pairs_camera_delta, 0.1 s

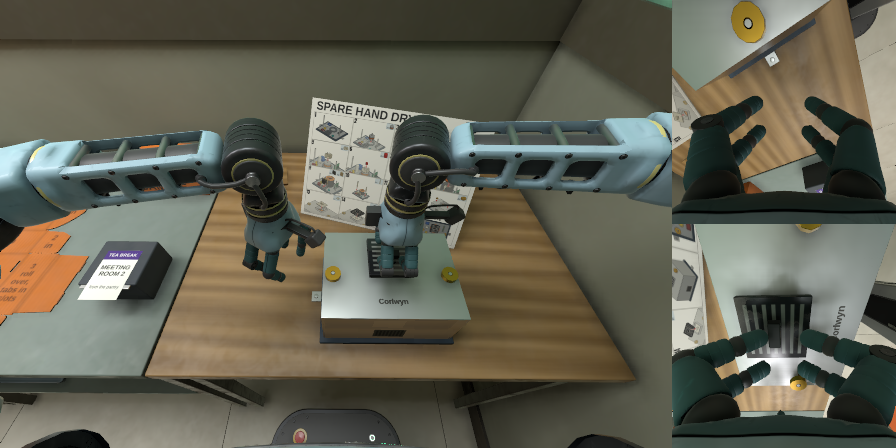R 97 56 484, -1 63 78, -1 78 -63, 27, tips 19 -22 110, 19 22 109, -19 21 109, -19 -22 109. L -97 62 479, 0 63 77, -50 67 -55, 42, tips 18 29 131, 19 -30 131, -19 -29 131, -19 29 131. Base. Camera 1391, 0 -63 -78

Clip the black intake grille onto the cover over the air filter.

R: position x=+41 y=+8 z=-51 rotation rx=-0.1 ry=+0.1 rz=-0.1 grip=-1 thumb thumb_x=+0 thumb_y=+0 thumb_z=-1 index index_x=+0 index_y=+0 index_z=+0 middle middle_x=+0 middle_y=+0 middle_z=+0 ring ring_x=+0 ring_y=+0 ring_z=+0 | L: position x=+0 y=+0 z=-1 rotation rx=+0.0 ry=-0.1 rz=+0.1 grip=-1 thumb thumb_x=+0 thumb_y=+0 thumb_z=+0 index index_x=+0 index_y=+0 index_z=+0 middle middle_x=+0 middle_y=-1 middle_z=+0 ring ring_x=+0 ring_y=+1 ring_z=+0 | base forward=+0 left=+0 turn_left=+0.0
